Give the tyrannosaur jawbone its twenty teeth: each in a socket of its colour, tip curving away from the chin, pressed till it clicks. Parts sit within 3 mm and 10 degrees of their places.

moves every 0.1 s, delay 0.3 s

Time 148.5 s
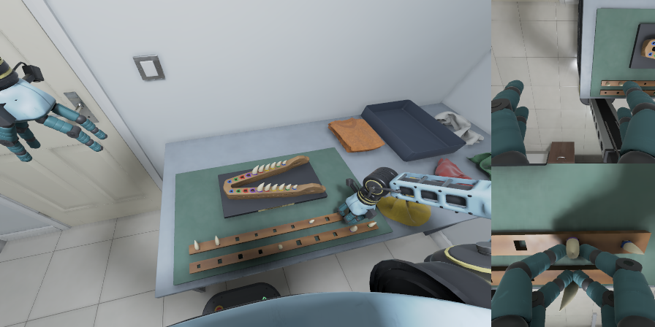C552 R596665315501600494598500521011t519486631i519514631m481506631r481493631e621559268 L405570317499600500598501520112t519566631i519434631m481434631r481566631e378538249 E488552

R498478500500501500500i500490496r500507496
R491461502500504500500t500506498m500493496r500508496
R480447506500509500500t500507498i500489496m500492496r500509496
R460439514500518500500t500508497i500488495m500490495r500510495
R440439521499527500500t500509496i500486494m500489494r500512494
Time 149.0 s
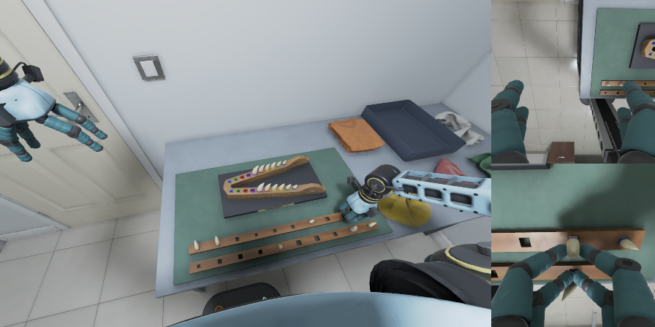C552 R595660316501600494598500520010t519487631i519513631m481506630r481494630e621557267 L404570317499600500598501520112t519566631i519434631m481434631r481566631e378538249 E488552

R424451528499535500500t500510496i500484493m500487493r500513493
R414467532500539500500e476540547
R410482535500541500500
R408492536500541500500
R409497535500541501500
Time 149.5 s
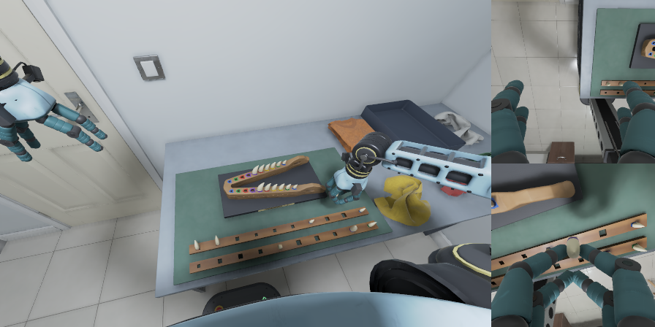C552 R573637324499600493599500485009t519488630i519513631m481505630r481494630e621556270 L404570317499600500598501520112t519566631i519434631m481434631r481566631e378538249 E488552

R409499535501542501500
R409499536501542500500
R411500536501541500500
R416502535501539500500
R424506532502536500500
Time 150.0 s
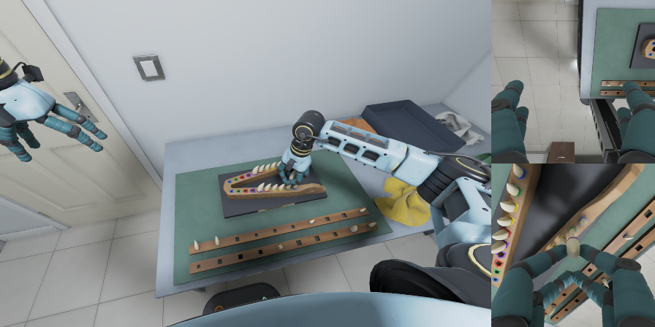C552 R534634340495600494572499430009t519488630i519513631m481505630r481494630e600575294 L405570317499600500598501520112t519566631i519434631m481434631r481566631e378538248 E488552

R441517524502528501500
R460528516502519501500
R480532508502510501500
R493529503
R500519500
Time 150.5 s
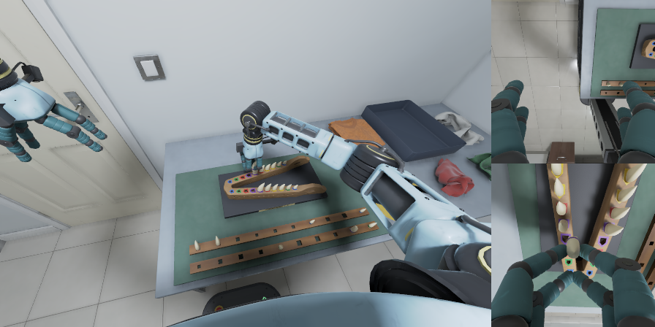C552 R502637354494600497527499404009t519488630i519513631m481505630r481494630e568581307 L405570317499600500598501520112t519566631i519434631m481434631r481566631e379538248 E488552

hold
hold
hold
hold
hold
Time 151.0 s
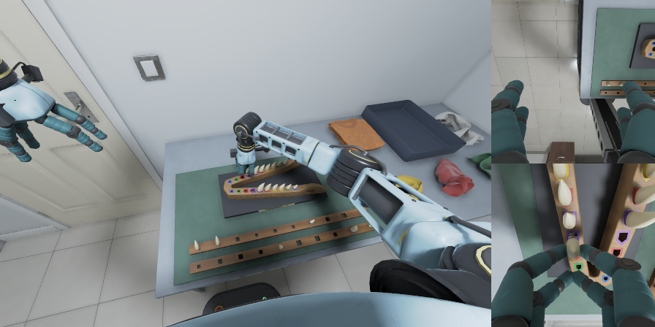C552 R498646356493600499521500402009t519488630i519513631m481505630r481494630e560584307 L405570317499600500598501520112t519566631i519434631m481434631r481566631e379538248 E488552

hold
R503499499
hold
hold
R502500499
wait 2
R500501499499501500500
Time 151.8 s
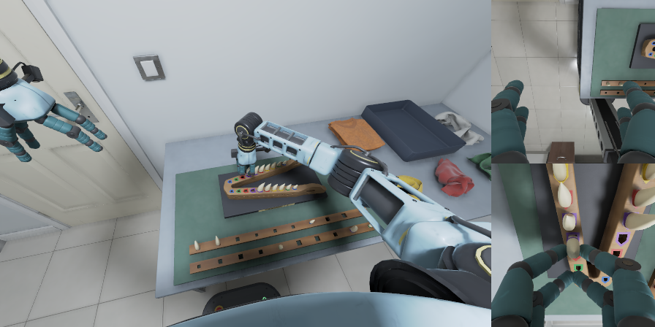C552 R499646356493600499521501402009t519488630i519513631m481505630r481494630e561584307 L405570317500600500598500520112t519566631i519434631m481434631r481566631e379538248 E488552

R500503499
R500506499
R501508499
hold
hold
hold
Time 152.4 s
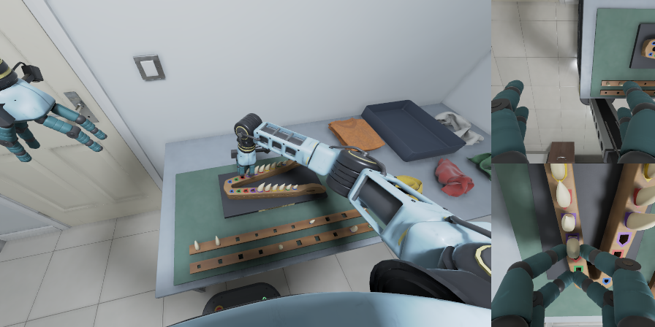C552 R498648356493600498521499402009t519488630i519513631m481505630r481494630e560584307 L405570317500600500598500520112t519566631i519434631m481434631r481566631e379538248 E488552

R501500498
hold
Rt500511495i500480490m500484491r500516491
R501503499t500518491i500471483m500475484r500526483
R501507499t500521490i500468480m500472481r500529481
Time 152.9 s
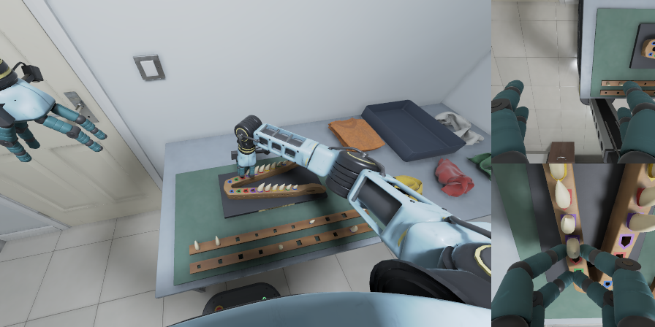C552 R498649356493600498521500402009t519488630i519513631m481505630r481494630e560584306 L405570317500600500598500520112t519566631i519434631m481434631r481566631e379538248 E488552

R501511499t500520489r500529480
R501512499i500468480
R502513498m500472480
R502516499t500520490
R502515499t500522490i500470482
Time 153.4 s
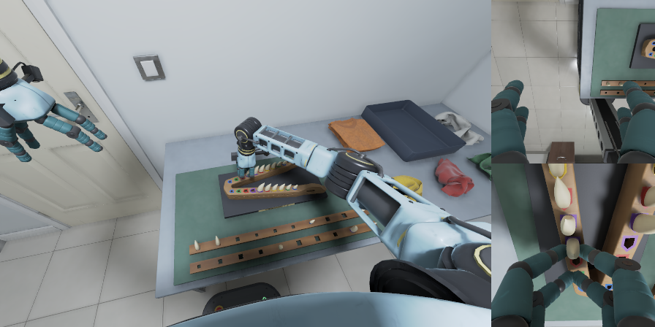C552 R498651356493600498521500402008t519488630i519512630m481505629r481495629e559585306 L405570317500600500598500520112t519566631i519434631m481434631r481566631e379538248 E488552

R502513499
R502506499
R502498499
R502497499
R502497499
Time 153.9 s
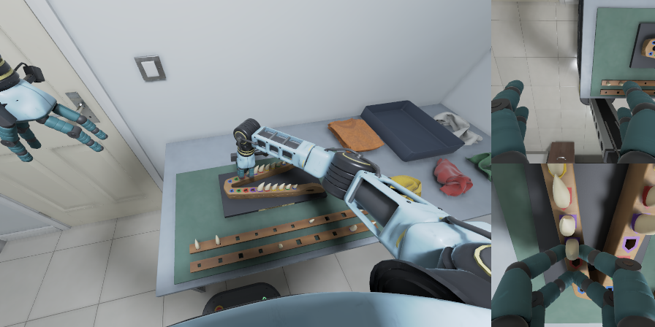C551 R498652357494600499521500402008t519487629i519511629m481505629r481495629e558585308 L405570317500600500598500520112t519566631i519434631m481434631r481566631e379539250 E488552

hold
Rt500521489i500468480
hold
hold
Rt500516492i500475487m500478486r500522486
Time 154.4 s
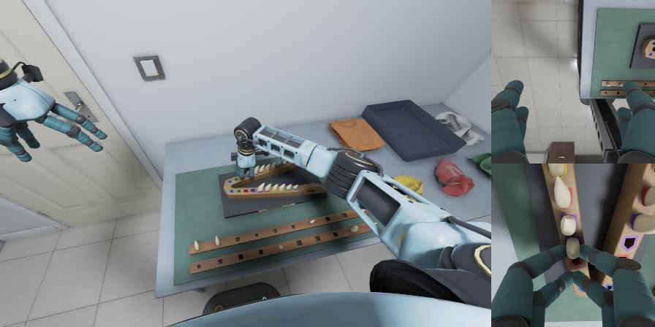C552 R498651356494600498521500402008t519488630i519512630m481505629r481495629e559585306 L405570317500600500598500520112t519566631i519434631m481434631r481566631e379538248 E488552

Rt500506498i500491497m500492496r500508496
Rt500499500i500501500m500501500r500499500
Rt500497500i500503500m500503500r500497500
R502500499
hold
Ri500499500
Re495506497
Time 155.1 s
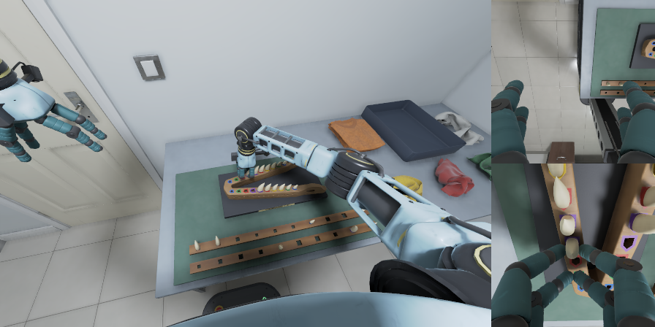C552 R498651356493600498521500402014t519485631i519514630m481508630r481492630e559585306 L405570316500600500598500520112t519566631i519434631m481434631r481566631e379538248 E488552

Re492512493
Re490517490
R501496499500500500500t500496500i500504500m500509501r500491501e491514491
R501485499t500495500i500505500m500510501r500490501e497504498
R502472499500501500500t500497501m500510501r500490501
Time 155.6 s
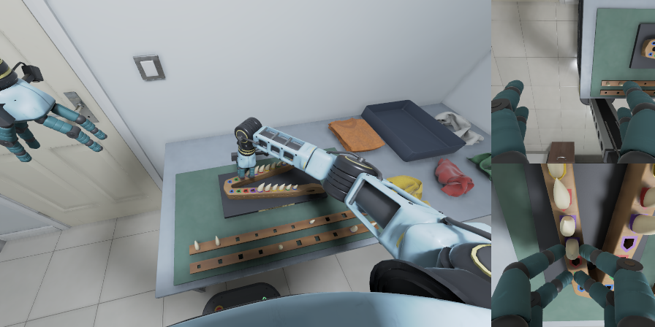C552 R498651356493600498521499402014t519484630i519514630m481508629r481492630e559587305 L405570317500600500598500520112t519566631i519434631m481434631r481566631e379538248 E488552

R507460497500505500500
R514457494500513500500i500502501
R526468489500524500500
R539482484500535500500
R553493479500547500500
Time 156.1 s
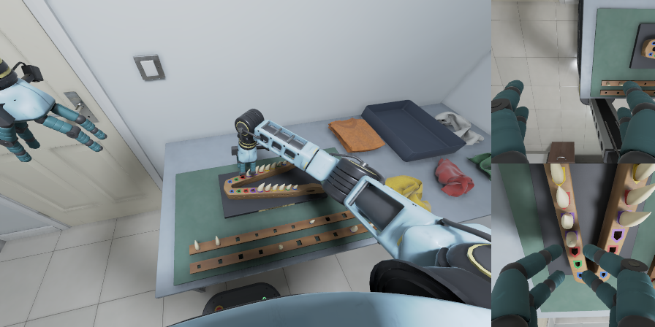C552 R499641355493600498517500402023t519480631i519519630m481519631r481481631e559589304 L405570317500600500598500520112t519566631i519434631m481434631r481566631e379538248 E488552

R563498475499556500500e552517469
R570500472499561500500
R573501470499563499500
R575501469499564499500
R576500468499564499500
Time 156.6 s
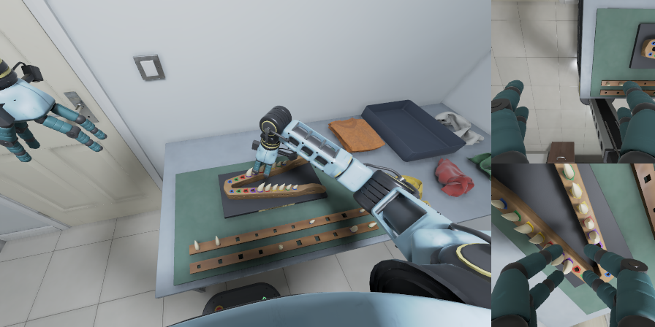C552 R519635348493600503457500410024t519480631i519520631m481520631r481480631e577592297 L405570317500600500598500520112t519566631i519434631m481434631r481566631e379538248 E488552

R577500466499564499500
R577500464499564499500e549482446
R576500462499564499500e544478442
R576500460500564499500e532484437
R575499459499563499500e519494432
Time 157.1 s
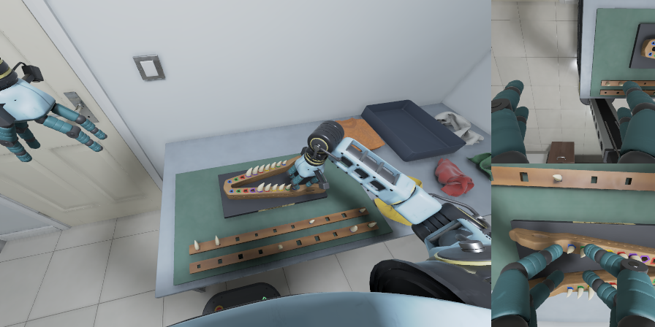C552 R551635335498600507401499484024t519480631i519520631m481520631r481480631e602592277 L405570317500600500598500520112t519566631i519434631m481434631r481566631e378538249 E488552

R574502458499563499500e503507430
R571509458499560499500
R565519459499555498500e476525440
R552533465499545498500e466531453
R538542473499534498500e464531468
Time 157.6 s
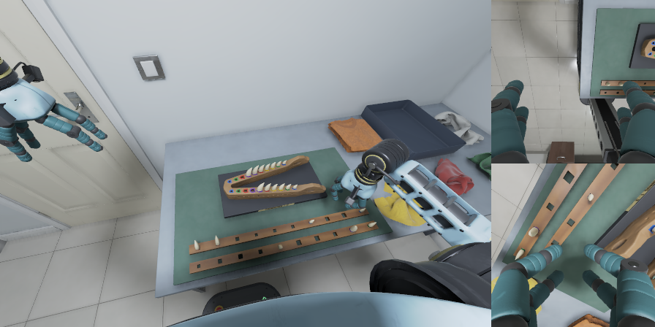C552 R583635318503600506429498570024t519480631i519520631m481520631r481480631e614588249 L404570317500600500598500520112t519566631i519434631m481434631r481566631e378539249 E488552

R522540483499521498500e473521482
R511530490499511498500
R504517495
hold
R500502499500501500500
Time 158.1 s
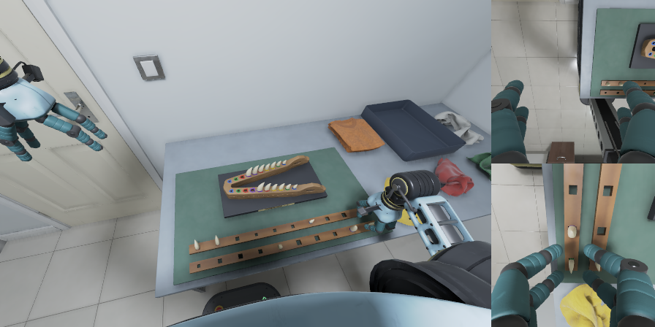C552 R601649307506600502477500597024t519480631i519520631m481520631r481480631e602599230 L404570317499600500598501520112t519566631i519434631m481434631r481566631e378538249 E488552

R500500499
hold
hold
hold
R499500499
hold
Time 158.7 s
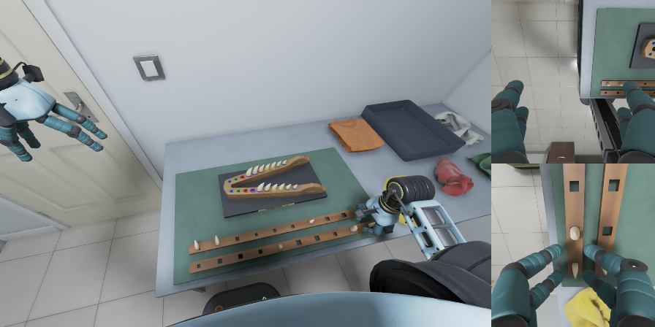C552 R602652306507600501479500598024t519480631i519520631m481520631r481480631e600600229 L404570317499600500598501520112t519566631i519434631m481434631r481566631e378538249 E488552

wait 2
R498512501502499497500e495504499
R496524502503498494500t500501500i500498500r500501500e490507498
R497530501502498494500t500504499i500493498m500494499r500506499e489508498
R499526500t500501500i500499500m500500501r500501500
R501519499m500500501
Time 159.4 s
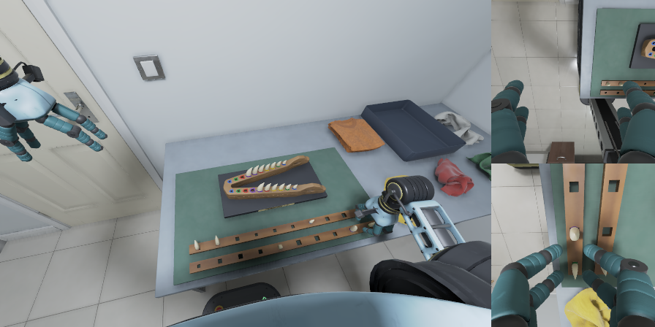C552 R602653306508600502479500598024t519480631i519520631m481520631r481480631e600601229 L404570317499600500598501520112t519566631i519434631m481434631r481566631e378538249 E488552

R501513499t500504500i500496500m500496500r500504500
R500507499501500500500r500504500
Rt500505500i500495500m500494500
Rt500502500i500496500m500495500r500504500
Rt500499500i500501500m500495500r500504500
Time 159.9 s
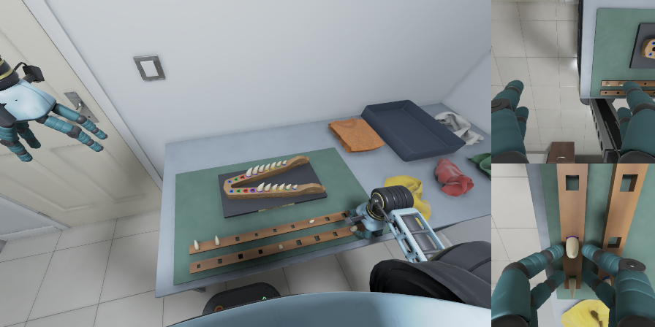C552 R601664307513599503477500597018t519483631i519517631m481518631r481483631e596603228 L405570317499600500598501520112t519566631i519434631m481434631r481566631e378539249 E488552

Rm500495500
Rm500495500r500504501
Rm500495500r500504500
Rm500496500r500504500
Rt500501500i500499500m500499500r500501500
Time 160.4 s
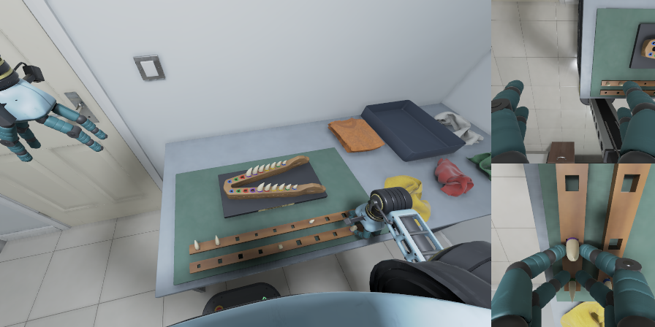C552 R601664307513599504477499597014t519485631i519515631m481510631r481489631e596603228 L404570317499600500598501520112t519566631i519434631m481434631r481566631e378539249 E488552

Rt500505498i500492498m500494497r500507497
Rt500509497i500486495m500487494r500513494
R500498500t500511496i500484493m500484492r500516492
R500491500m500485492
R499481500500499500500i500485493
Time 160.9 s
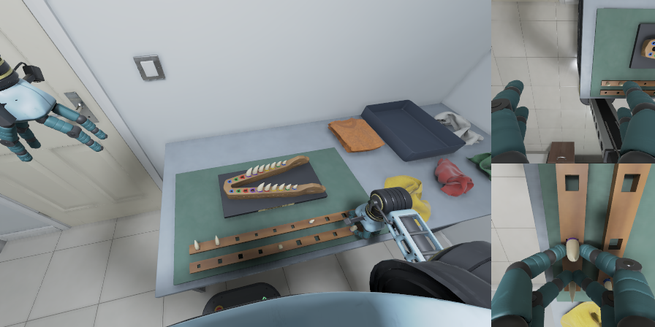C552 R601664307513599504477499597011t519486631i519514631m481505631r481493631e596603228 L405570317499600500598501520112t519566631i519434631m481434631r481566631e378539249 E488552

R496464501500495500500
R489449504500489500500
R478438510500479500500
R465434516499468501500
R451437522499455501500e527485542
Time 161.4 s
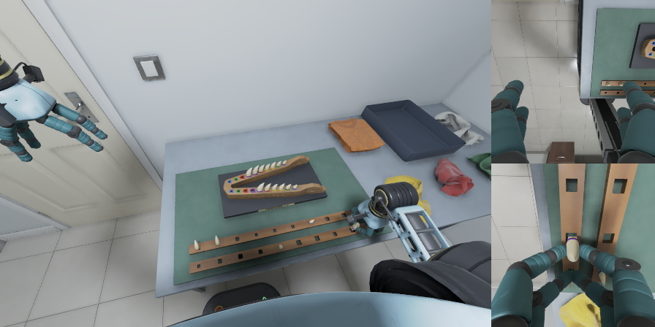C552 R600656307513599505474499597010t519487630i519513631m481504631r481493631e597602228 L404570317499600500598501520112t519566631i519434631m481434631r481566631e378539249 E488552

R440445526498445501500
R433461528498439501500
R429477527498437501500e520471568
R428490525498437501500e509475568
R428496523498437501500e494485566
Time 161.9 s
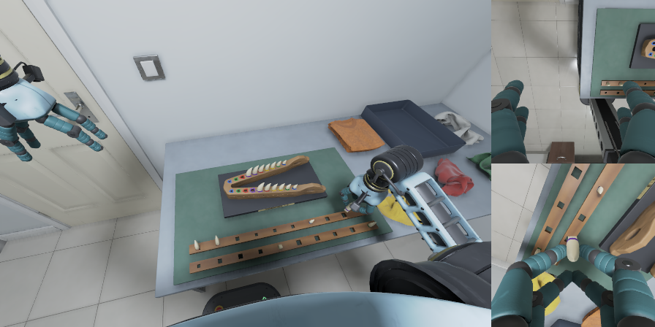C552 R581630316508599510425500566010t519487630i519513631m481504631r481493631e607597241 L404570317499600500598501520112t519566631i519434631m481434631r481566631e378538249 E488552

R429499522498437502500e480497562
R428499521499436502500e467506557
R428500519499436501500e459508554
R427499517499436501500e455503553
R429500516499436500500e452499550
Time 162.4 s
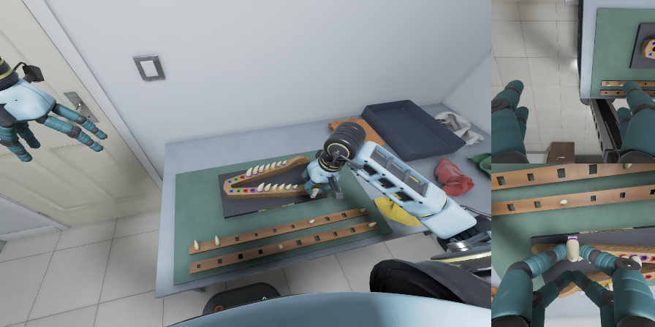C552 R550626327499600509402501478010t519487630i519513631m481504631r481493631e608590270 L405570317499600500598501520112t519566631i519434631m481434631r481566631e378538249 E488552

R431502515500436500500
R435511513500439500500
R441523512501444500500
R452537509501453500500
R464546507501464500500
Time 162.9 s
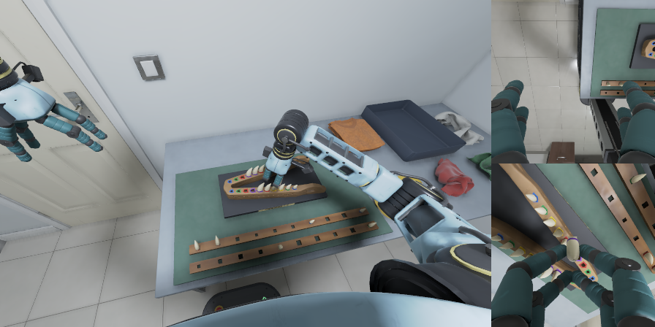C552 R520627334493600502461499408010t519487630i519513631m481504631r481493631e589591292 L405570317499600500598501520112t519566631i519434631m481434631r481566631e379538249 E488552

R478542503501477501500
R489532501501488501500
R497518500501495501500
hold
hold
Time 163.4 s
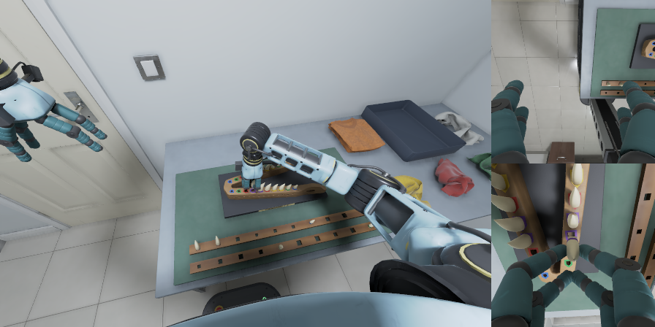C552 R503643338494600498518499402010t519487630i519513631m481504631r481493631e572592299 L405570317499600500598501520112t519566631i519434631m481434631r481566631e379538248 E488552

hold
hold
R502502499500500502500
R503504499500500504500
R503507499499500504500
R502508499
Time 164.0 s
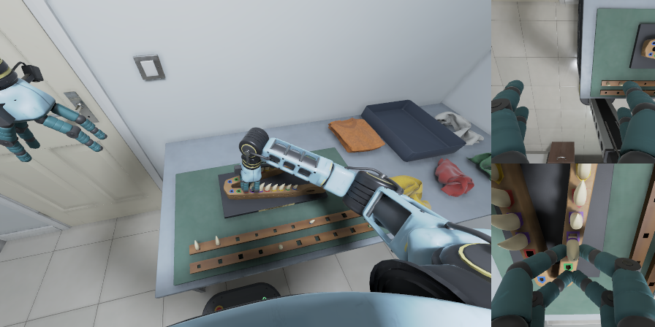C552 R502646338493600498521500402010t519487630i519513631m481504631r481493631e571593299 L405570317500600500598500520112t519566631i519434631m481434631r481566631e379538248 E488552

R502506499
R501503499
hold
hold
hold
